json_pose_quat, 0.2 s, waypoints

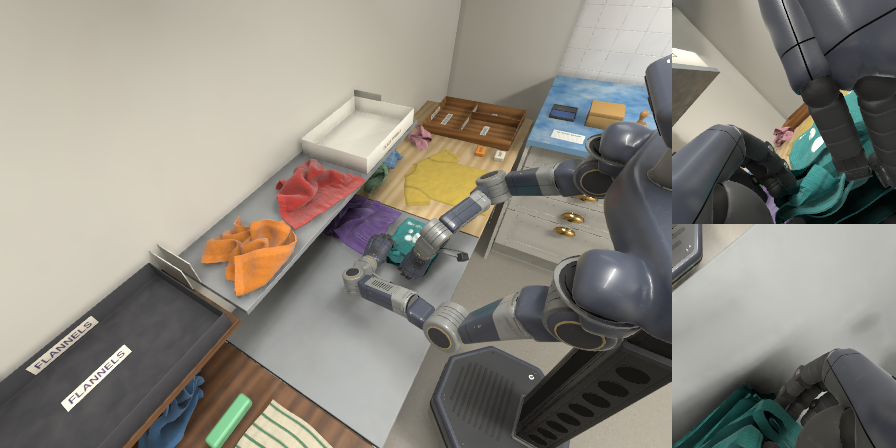R 445 -41 63, 30 -63 -72, 6 76 -64, 26, tips 15 26 124, 21 67 125, 4 67 125, -13 68 122, -28 70 109. L 558 -49 63, 10 -64 -76, 5 77 -64, 25, tips 15 -27 124, 21 -67 125, 4 -67 125, -12 -68 122, -27 -70 109. Base. Camera 239 645 978, 43 -56 -71, -84 -54 -8
{"right": {"position": [0.445, -0.041, 0.063], "rotation": [0.153, -0.026, 0.926, -0.343], "gripper": 0.026, "thumb": [0.015, 0.026, 0.124], "index": [0.021, 0.067, 0.125], "middle": [0.004, 0.067, 0.125], "ring": [-0.013, 0.068, 0.122], "little": [-0.028, 0.070, 0.109]}, "left": {"position": [0.558, -0.049, 0.063], "rotation": [0.054, 0.008, 0.938, -0.341], "gripper": 0.025, "thumb": [0.015, -0.027, 0.124], "index": [0.021, -0.067, 0.125], "middle": [0.004, -0.067, 0.125], "ring": [-0.012, -0.068, 0.122], "little": [-0.027, -0.070, 0.109]}, "base": [0.000, 0.000, 0.000]}

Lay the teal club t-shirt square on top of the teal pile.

{"right": {"position": [0.445, -0.033, 0.063]}, "left": {"position": [0.558, -0.043, 0.063], "gripper": 0.026, "middle": [0.004, -0.068, 0.125]}}
